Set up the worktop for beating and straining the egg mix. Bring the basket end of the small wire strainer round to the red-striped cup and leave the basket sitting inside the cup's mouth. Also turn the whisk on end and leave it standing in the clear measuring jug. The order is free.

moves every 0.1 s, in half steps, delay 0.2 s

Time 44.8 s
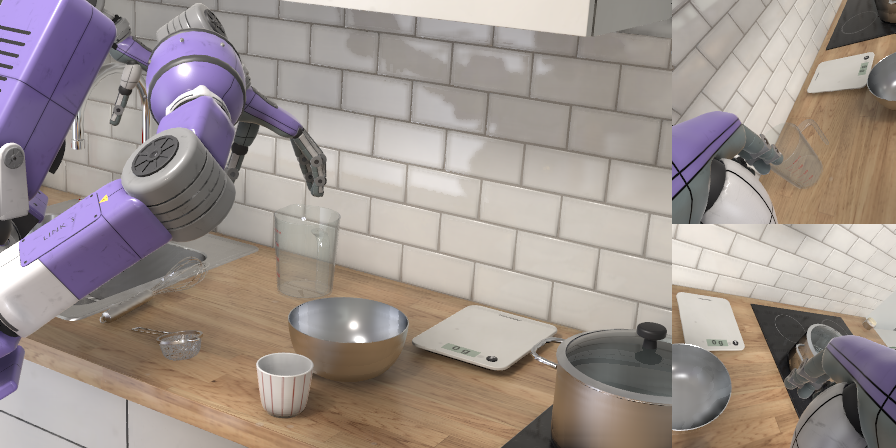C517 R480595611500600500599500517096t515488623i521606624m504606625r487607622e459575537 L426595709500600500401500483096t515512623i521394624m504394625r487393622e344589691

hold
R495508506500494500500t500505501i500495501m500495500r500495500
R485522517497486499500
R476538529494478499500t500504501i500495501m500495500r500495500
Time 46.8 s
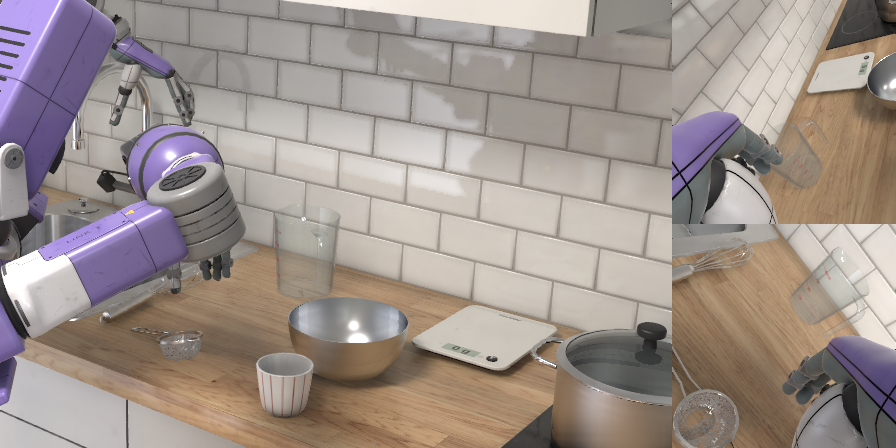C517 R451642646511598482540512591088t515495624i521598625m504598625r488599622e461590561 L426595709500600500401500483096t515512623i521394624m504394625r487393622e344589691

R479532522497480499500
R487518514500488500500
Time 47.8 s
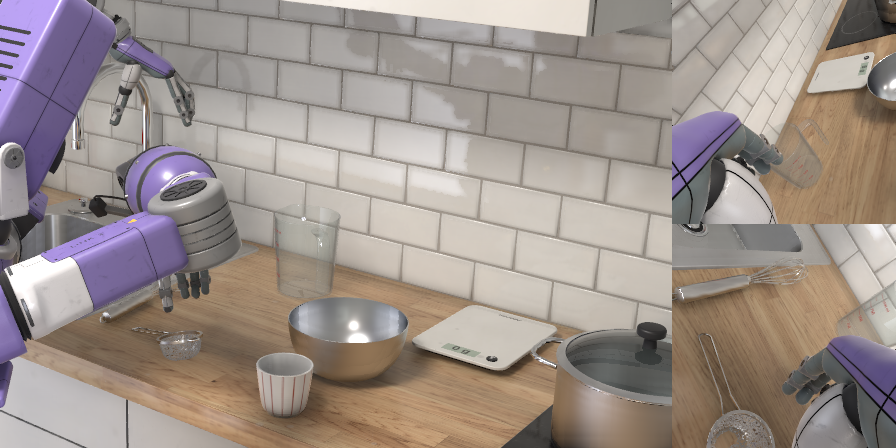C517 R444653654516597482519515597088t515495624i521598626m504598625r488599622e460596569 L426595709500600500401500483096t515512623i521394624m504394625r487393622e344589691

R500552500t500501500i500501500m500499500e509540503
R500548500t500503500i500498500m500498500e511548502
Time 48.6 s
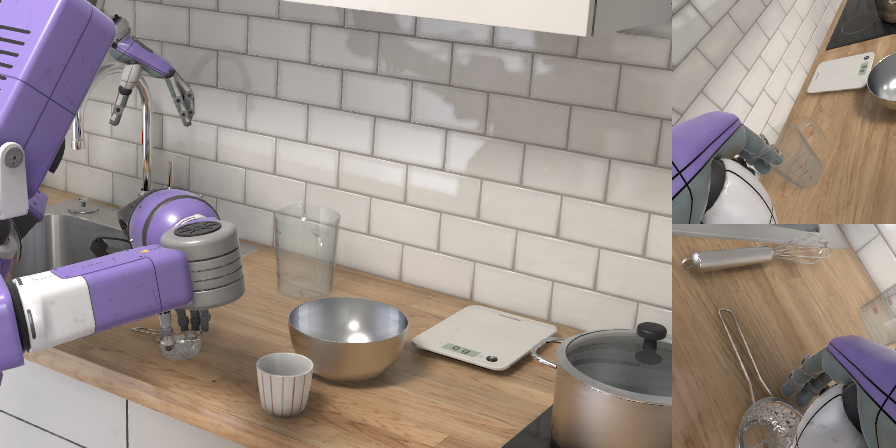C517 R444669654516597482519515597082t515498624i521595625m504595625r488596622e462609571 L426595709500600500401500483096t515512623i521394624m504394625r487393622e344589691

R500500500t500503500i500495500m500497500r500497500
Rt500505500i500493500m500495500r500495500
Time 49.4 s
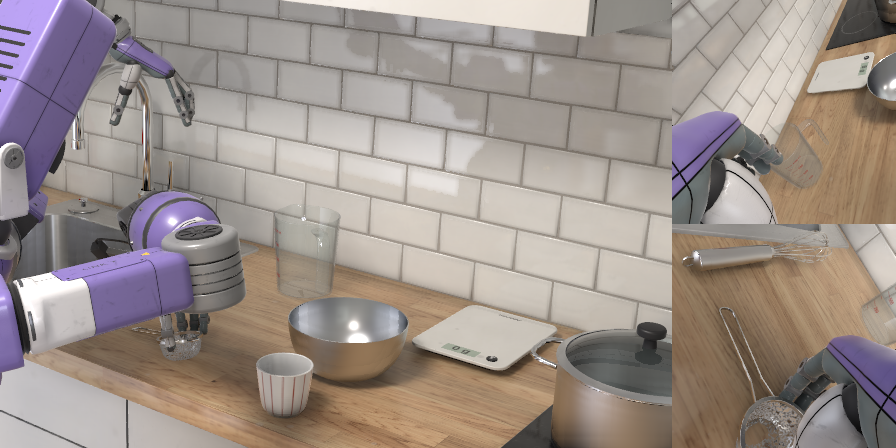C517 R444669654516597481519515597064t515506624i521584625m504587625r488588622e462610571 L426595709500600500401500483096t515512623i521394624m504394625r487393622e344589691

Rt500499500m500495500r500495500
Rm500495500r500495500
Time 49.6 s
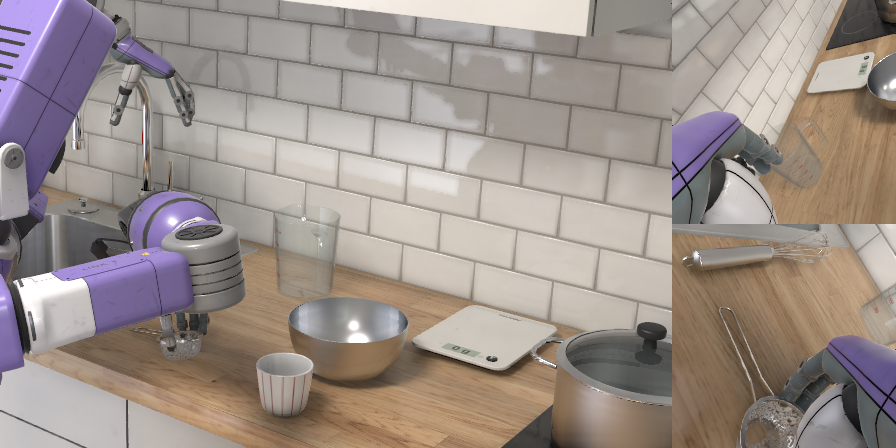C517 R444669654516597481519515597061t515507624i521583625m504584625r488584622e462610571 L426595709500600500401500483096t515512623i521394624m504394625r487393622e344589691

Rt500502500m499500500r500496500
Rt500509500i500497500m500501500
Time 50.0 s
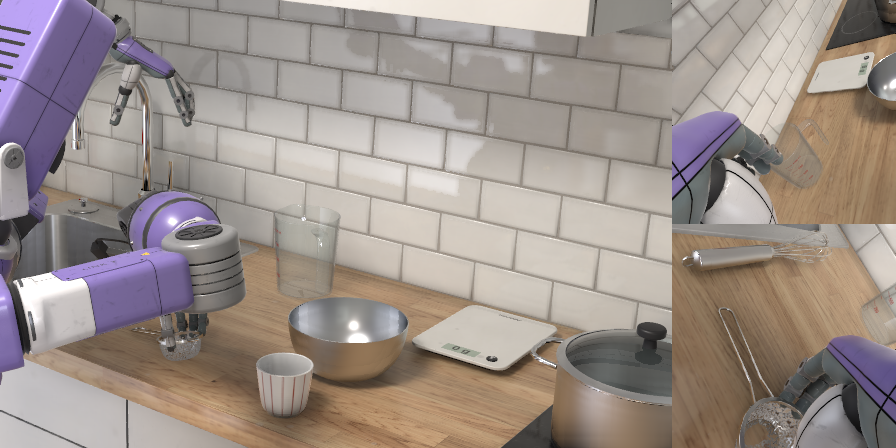C517 R444669654516597481519515597061t515507624i521583625m504582625r488579622e462610571 L426595709500600500401500483096t515512623i521394624m504394625r487393622e344589691

R500498500t501512499i500492499m500495499r500499500
R500488500t501511499i500491499m500494499r500498500
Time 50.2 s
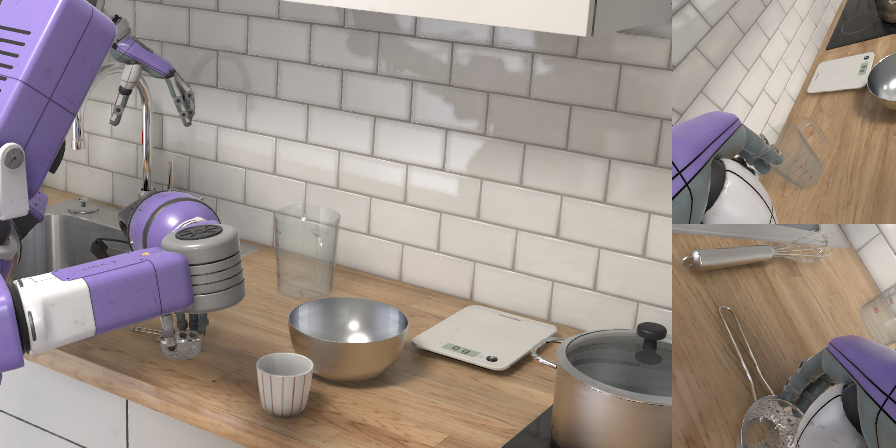C517 R444669654516597481519515597059t515509624i521583625m504583626r488578622e462610571 L426595709500600500401500483096t515512623i521394624m504394625r487393622e344589691

R500474500
R500458500
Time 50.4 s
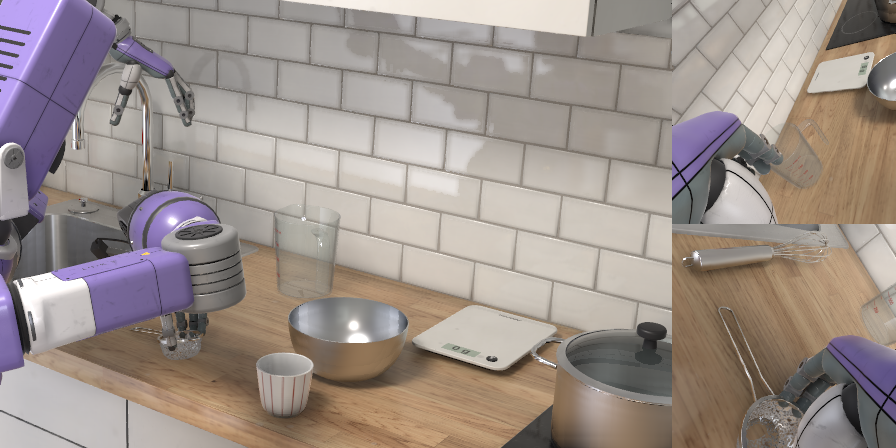C517 R444668654516597481519516597058t515510625i521583625m504583625r488578622e462610571 L426595709500600500401500483096t515512623i521394624m504394625r487393622e344589691

R500448500
R500446500
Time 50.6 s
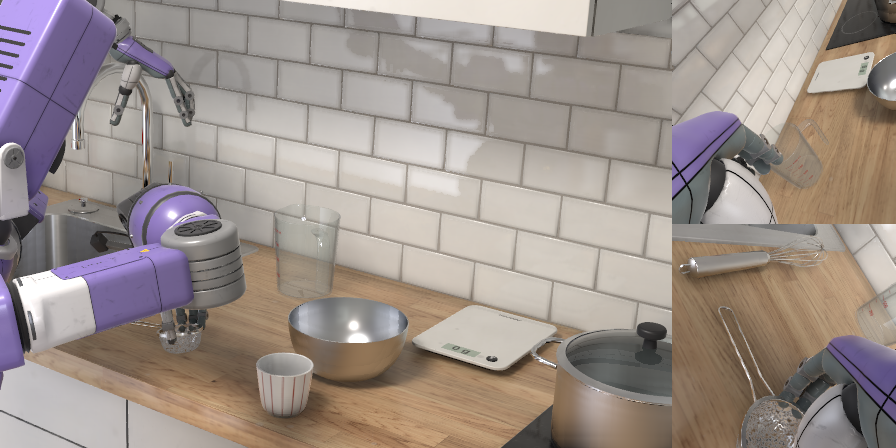C517 R444665654516597482519515597058t515509624i521582625m504582625r488577622e462609570 L426595709500600500401500483096t515512623i521394624m504394625r487393622e344589691

R500450500
R502462499e495472496
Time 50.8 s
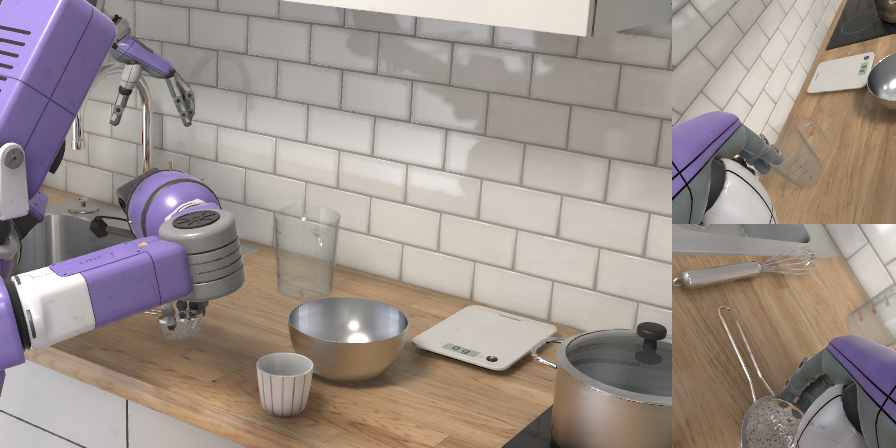C517 R444659654516597482519515597058t515509624i521582625m504582625r488576622e462606570 L426595709500600500401500483096t515512623i521394624m504394625r487393622e344589691

R500476500e495474496
R500486500e496482498
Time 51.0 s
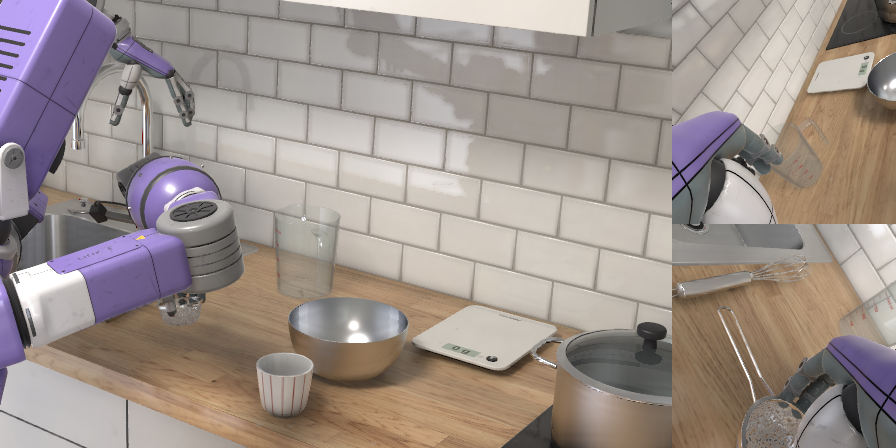C517 R444655654516597482519515597058t515509624i521582625m504582625r488576622e461603570 L426595709500600500401500483096t515512623i521394624m504394625r487393622e344589691

hold
hold
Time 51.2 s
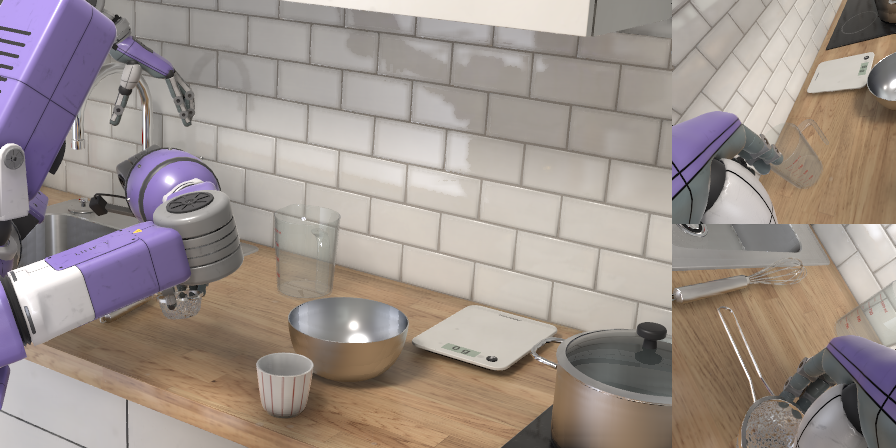C517 R444652654516597482519515597058t515509624i521582625m504582625r488576622e461600569 L426595709500600500401500483096t515512623i521394624m504394625r487393622e344589691

hold
R512492489502502499500
R526484475502506496500
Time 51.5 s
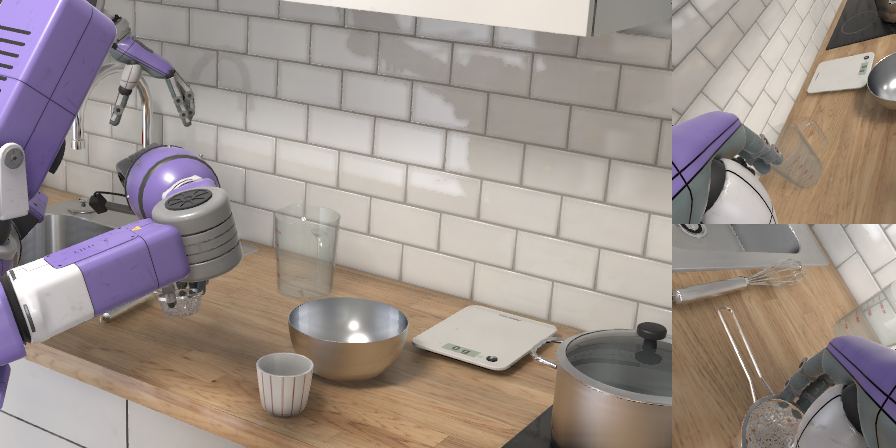C517 R444651654516597482519515597058t515509624i521582625m504582625r488576622e460599569 L426595709500600500401500483096t515512623i521394624m504394625r487393622e344589691

R542478456504508495500
R558476440504510495500
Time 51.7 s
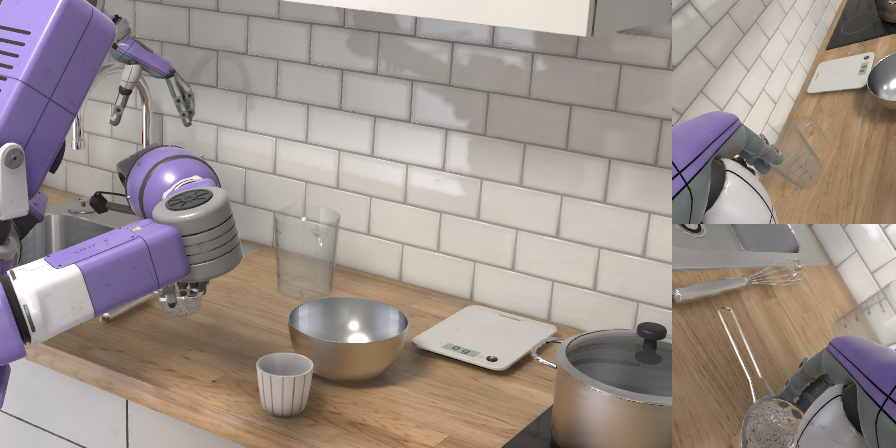C517 R445651653516597482519515597058t515509624i521582625m504582625r488576622e461599568 L426595709500600500401500483096t515512623i521394624m504394625r487393622e344589691

R569480430504512495500
R572486428505512494500
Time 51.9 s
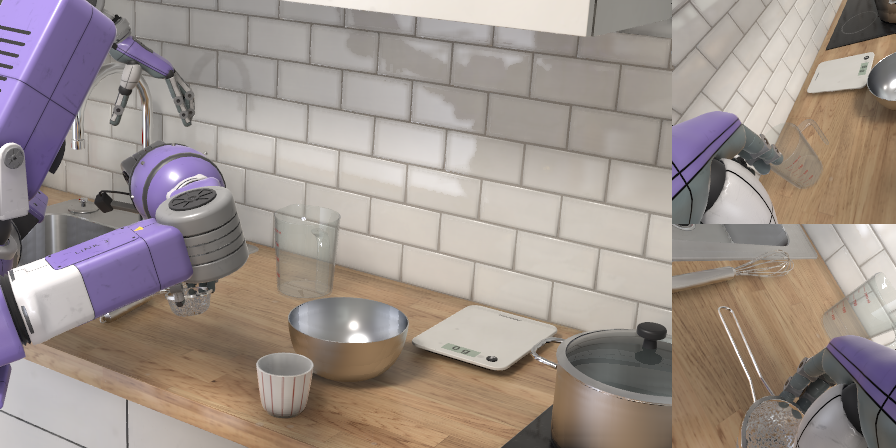C517 R449648649518597483523513596058t515509624i521582625m504582625r488576622e463598563 L426595709500600500401500483096t515512623i521394624m504394625r487393622e344589691

R572494428504510495500
R572498425502510496500
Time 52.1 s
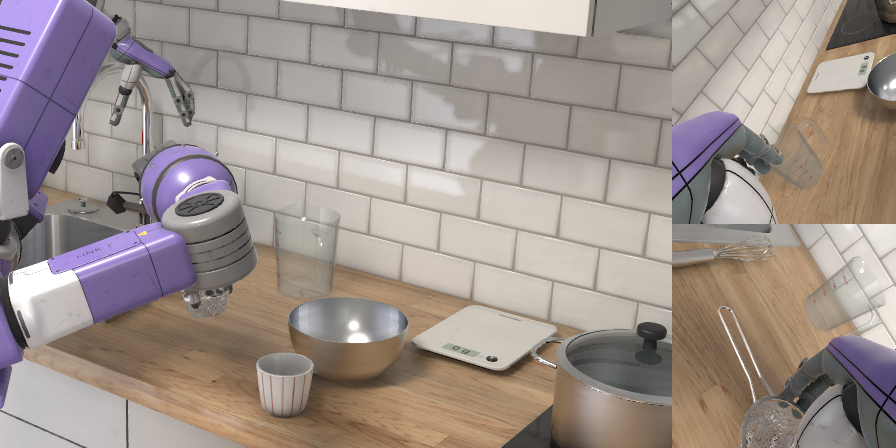C517 R457646641519597484527511596058t515509624i521582625m504582625r488576622e466597554 L426595709500600500401500483096t515512623i521394624m504394625r487393622e344589691

R572500428503510493500
R572500428503510493500
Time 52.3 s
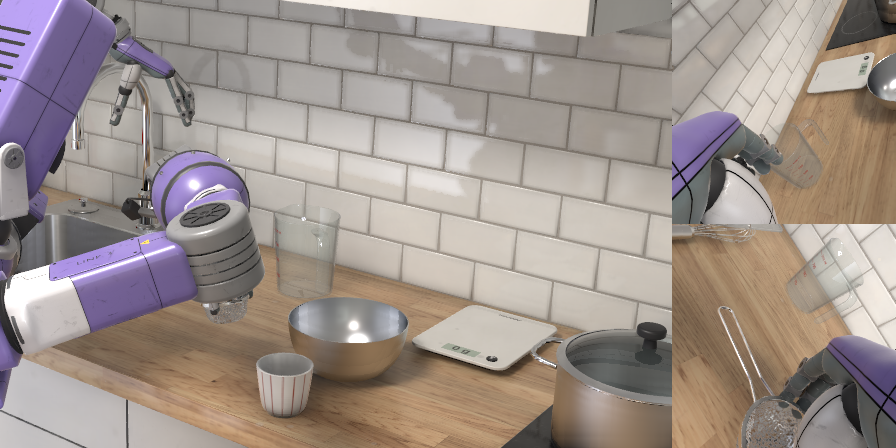C517 R465645633520597485531508595058t515509624i521582625m504582625r488576622e468597545 L426595709500600500401500483096t515512623i521394624m504394625r487393622e344589691

R562500438504508495500
R553500446504510495500
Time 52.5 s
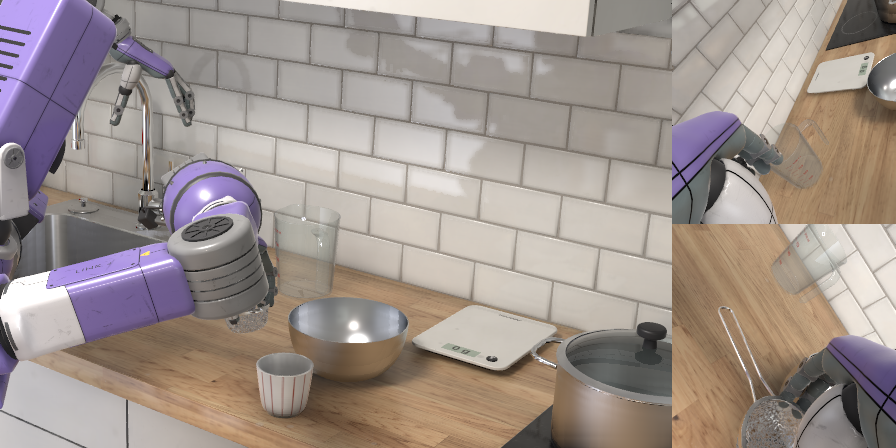C517 R473645625522596485535506593058t515509624i521582625m504582625r488576622e470598535 L426595709500600500401500483096t515512623i521394624m504394625r487393622e344589691

R537500462502508496500
R523500477502506496500
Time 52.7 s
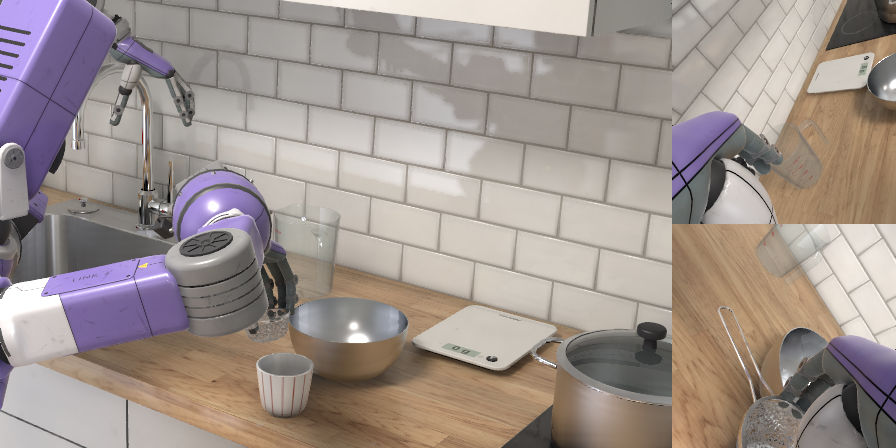C517 R480645618523596486538504592058t515509624i521582625m504582625r488576622e470600527 L426595709500600500401500483096t515512623i521394624m504394625r487393622e344589691

R512500489501504497500
hold
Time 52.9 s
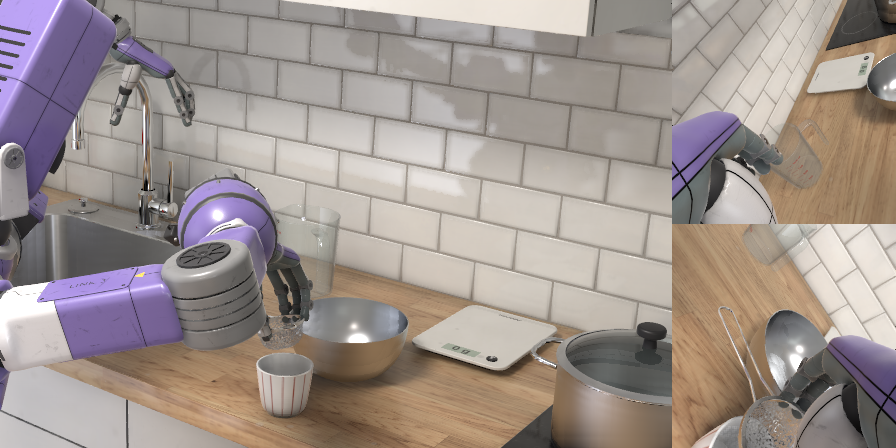C517 R484645613524596487541502591058t515509624i521582625m504582625r488576622e470600522 L426595709500600500401500483096t515512623i521394624m504394625r487393622e344589691

R500500500
hold
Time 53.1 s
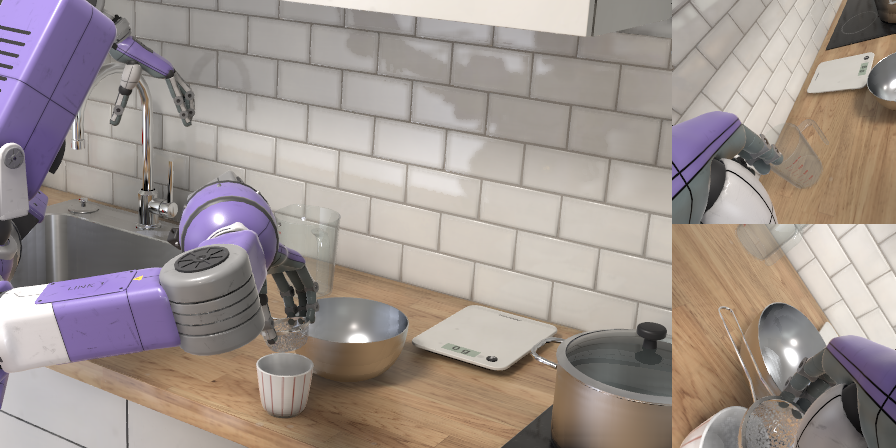C517 R486645612525596487543501590058t515509624i521582625m504582625r488576622e469601521 L426595709500600500401500483096t515512623i521394624m504394625r487393622e344589691

R498502501
R498516501
R500530500500502500500
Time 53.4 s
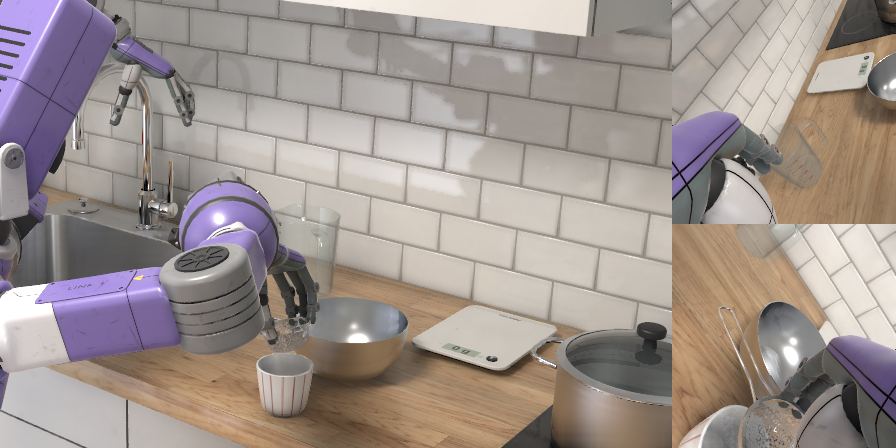C517 R486645612525596486543501590058t515509624i521582625m504582625r488576622e469601521 L426595709500600500401500483096t515512623i521394624m504394625r487393622e344589691

R500538500
R501540502
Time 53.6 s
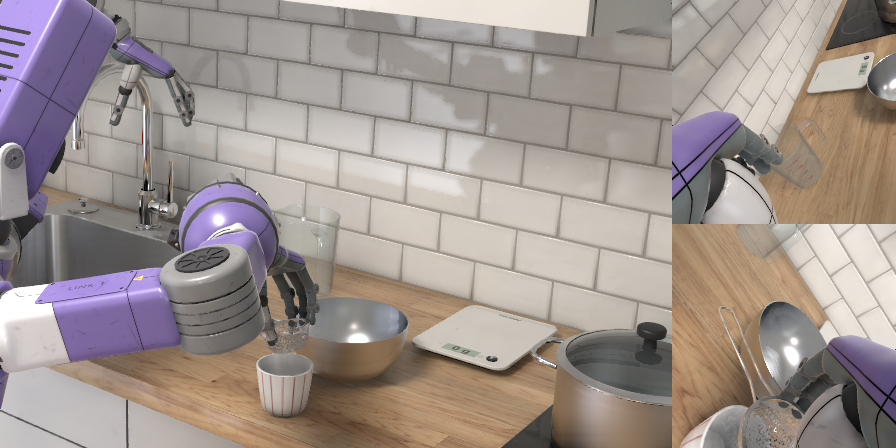C517 R486646612525596486543501590058t515509624i521582625m504582625r488576622e470601521 L426595709500600500401500483096t515512623i521394624m504394625r487393622e344589691

R501534502
R498524501t501509500i499494500m501497500
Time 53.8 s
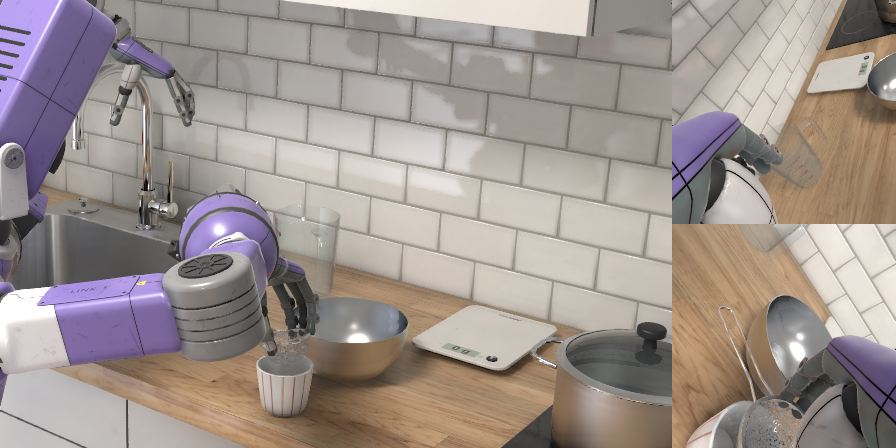C517 R486651612525596486544502590058t515509624i521582625m504582625r488576622e470603521 L426595709500600500401500483096t515512623i521394624m504394625r487393622e344589691

R498512501t500503500i500498500m500499500
Rt500499500i500501500m500501500r500501500
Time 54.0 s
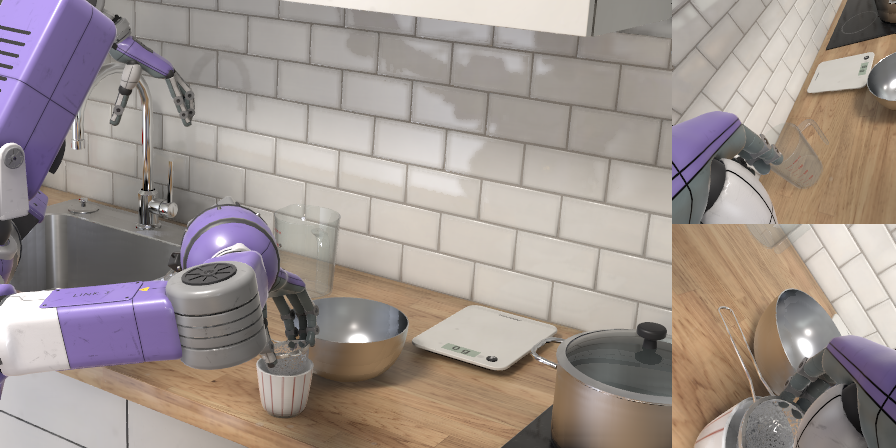C517 R486655612525596486544502590058t515509624i521582625m504582625r488576622e471606521 L426595709500600500401500483096t515512623i521394624m504394625r487393622e344589691

Rt500499500r500502500
Rt500498500i500502500m500502500r500503500
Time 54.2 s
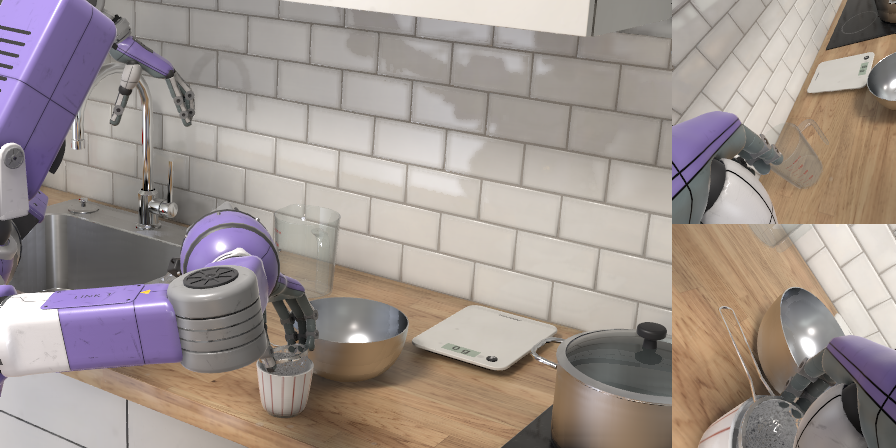C517 R486656612525596486544501590059t515509624i521583625m504582626r488576622e471606522 L426595709500600500401500483096t515512623i521394624m504394625r487393622e344589691

R501502497t500498500i500502500m500503500r500503500
Rt500495500i500506500m500507500r500507500
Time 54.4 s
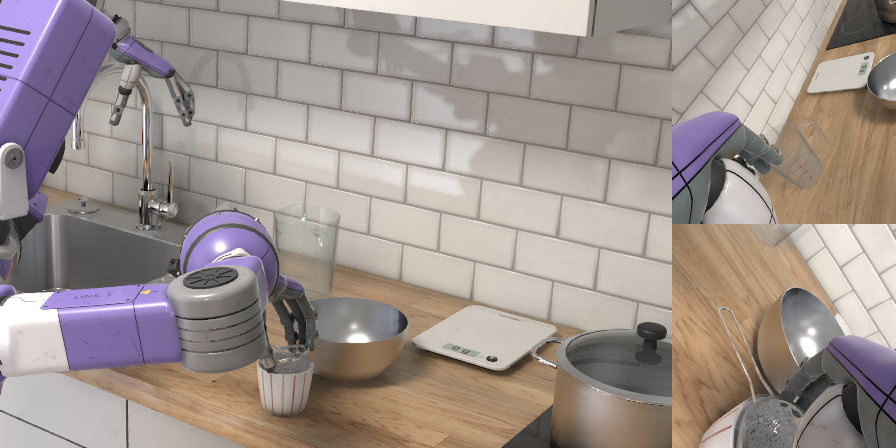C517 R486656612525596487544501590061t515508624i521584625m504583625r488577622e471606522 L426595709500600500401500483096t515512623i521394624m504394625r487393622e344589691

Rt500494500i501509500m500508500r500514500
Rt500496500
